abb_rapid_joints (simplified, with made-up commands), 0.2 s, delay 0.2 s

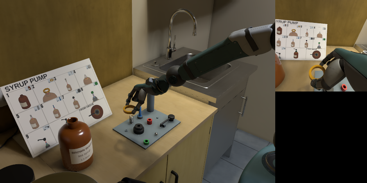R joints -15 11 117 3 49, 602 184 964, 21 53 -82, 93 -37 0, 31, tips 15 15 124, 15 78 126, 6 45 63. Torso joints 507. Camera -4 781 1500, 61 -64 -48, -72 -69 0
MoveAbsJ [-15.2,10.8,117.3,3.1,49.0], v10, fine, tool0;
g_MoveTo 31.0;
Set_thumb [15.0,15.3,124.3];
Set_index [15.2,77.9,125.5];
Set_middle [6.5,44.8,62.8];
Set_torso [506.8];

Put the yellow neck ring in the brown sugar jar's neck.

MoveAbsJ [-22.2,18.0,100.8,12.4,49.5], v400, fine, tool0;
g_MoveTo 15.8;
Set_thumb [15.6,29.4,122.3];
Set_index [16.4,64.0,123.6];
Set_middle [6.5,44.9,62.8];
